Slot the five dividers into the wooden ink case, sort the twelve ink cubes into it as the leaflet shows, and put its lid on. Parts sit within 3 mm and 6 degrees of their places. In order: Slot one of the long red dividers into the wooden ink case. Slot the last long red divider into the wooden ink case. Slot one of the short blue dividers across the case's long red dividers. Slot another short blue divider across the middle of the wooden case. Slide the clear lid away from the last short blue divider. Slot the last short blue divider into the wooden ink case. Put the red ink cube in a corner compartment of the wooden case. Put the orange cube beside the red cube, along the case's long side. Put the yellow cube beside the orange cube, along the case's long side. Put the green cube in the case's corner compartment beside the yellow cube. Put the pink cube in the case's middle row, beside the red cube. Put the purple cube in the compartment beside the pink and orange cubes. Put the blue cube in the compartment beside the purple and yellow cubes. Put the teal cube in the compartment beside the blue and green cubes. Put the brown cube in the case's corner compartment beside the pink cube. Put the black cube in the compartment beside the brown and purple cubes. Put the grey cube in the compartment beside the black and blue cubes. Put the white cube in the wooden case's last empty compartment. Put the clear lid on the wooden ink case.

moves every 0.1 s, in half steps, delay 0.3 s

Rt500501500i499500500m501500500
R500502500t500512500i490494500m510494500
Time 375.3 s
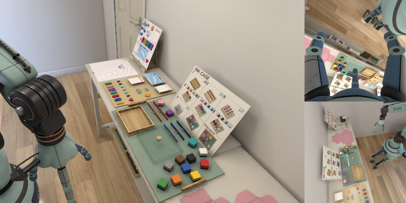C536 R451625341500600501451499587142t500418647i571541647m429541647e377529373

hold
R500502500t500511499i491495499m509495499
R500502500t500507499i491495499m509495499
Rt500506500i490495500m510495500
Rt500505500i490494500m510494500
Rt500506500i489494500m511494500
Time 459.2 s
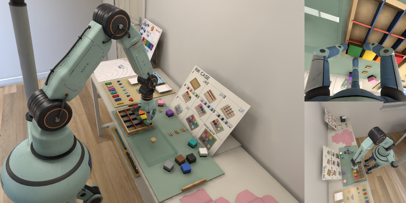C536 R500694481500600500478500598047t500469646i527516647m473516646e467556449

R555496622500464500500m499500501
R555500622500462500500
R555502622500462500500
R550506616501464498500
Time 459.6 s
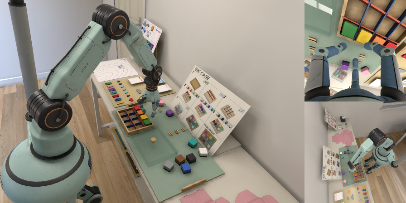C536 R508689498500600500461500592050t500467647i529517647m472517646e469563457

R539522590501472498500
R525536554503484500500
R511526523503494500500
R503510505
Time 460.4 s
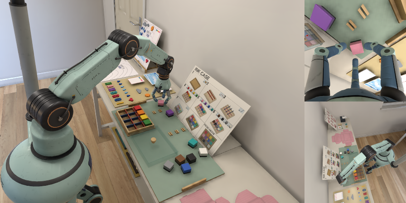C536 R521694528499600500434499575051t500467647i529517647m471517647e474585471

R500514497
R498518499
R500516500t500506500i495497500m505497500
R500512500
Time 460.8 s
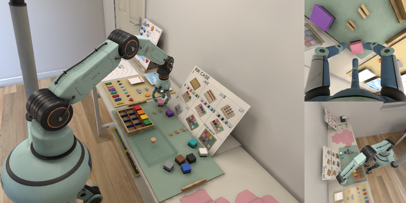C536 R521695528499600500434499575051t500467647i529517647m471517647e474586471

R500506500502498501500t500506500m505497500
Rt500506500i495497500m505497500
R500502500500500500500t500501500i495497500m503498500
Rt500504498i496497498m505497498
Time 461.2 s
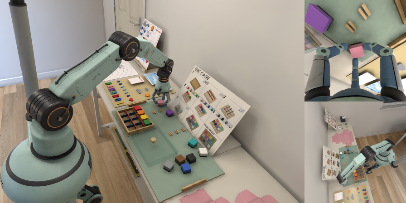C536 R521698528499600500434499575042t500472647i525515647m475515647e475587471

R500500500t500507497i492495496m509494496
R500492500t500510496i489493495m513493494
R496480499500496500500i489494495m512493495
R476460487500488500500
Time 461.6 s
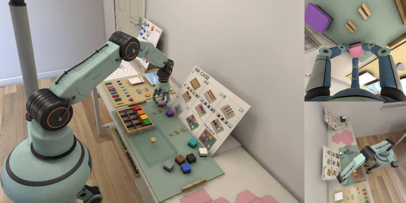C536 R521698528499600500433499575039t500473647i524514647m476514647e475588471

R453446475500480500500m510493496
R427448462500474500500
R403462453500468500500
R390480446500464500500
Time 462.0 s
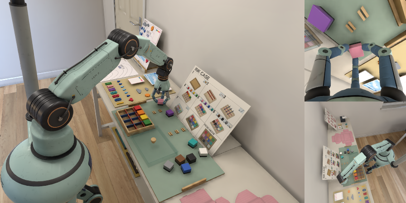C536 R518692526499600501429499570037t500474647i523513646m477514647e471578469

R387492444497464500500
R389498445497468500500
R396504449499470502500
R422516461499478502500
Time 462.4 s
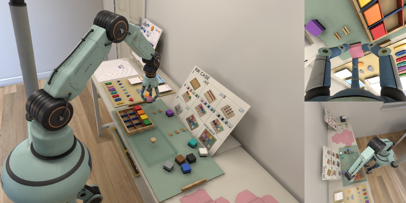C536 R500685518500600501416499554037t500474647i523514646m477513647e463564463

R453526475499488502500
R478522489
hold
hold
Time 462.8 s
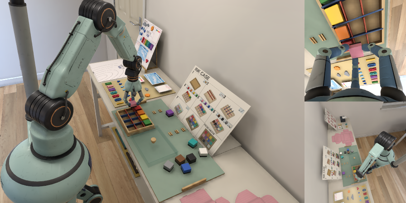C536 R478687506500600500406500534037t500474647i523514646m477513647e453554460

hold
R499512502497498492500
R499524502495498485500i491493496m511493495
R497526503495498488500
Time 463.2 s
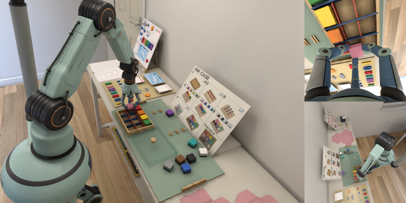C536 R476689505500600500406500533037t500474647i523514646m477513647e454555460

R499524502
R500518500
R501512498t500507497i492496497m508495497
R500506500t500502499i497498499m503498499
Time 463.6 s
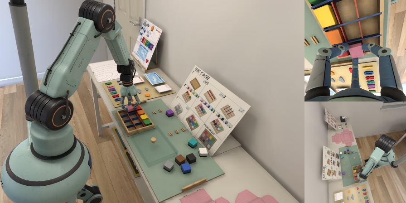C536 R476694506507600497405508532037t500474647i523513646m477513646e453558464

Rt500499500i501501500m499501500
Rt500497500i503502500m497502500
Rt500496500i504502500m496502500
hold
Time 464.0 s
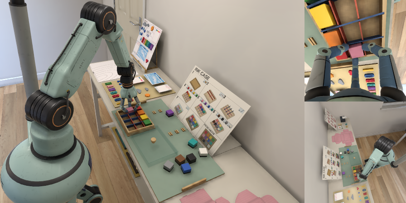C536 R476696506507600497405508532039t500472647i524513646m476514647e453559465

Ri501500500
hold
hold
R500498500
R500496500
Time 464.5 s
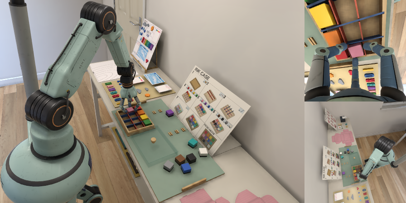C536 R476696506507600497405508532047t500468647i527515646m473516646e453559465

R500492500i500501500
R503488500t500498500i502502500m498501500
R514480499500502500500
R534474501502506501500
R568480501503514503500
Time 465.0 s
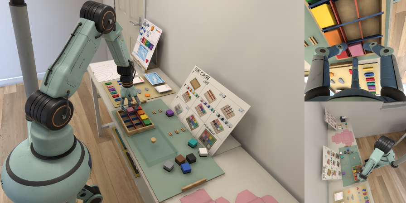C536 R476694506507600497405508532047t500468647i527516646m472516646e453557464

R599492502503522503500
R614498504503528503500
R616500503502530504500
R616500503503530505500
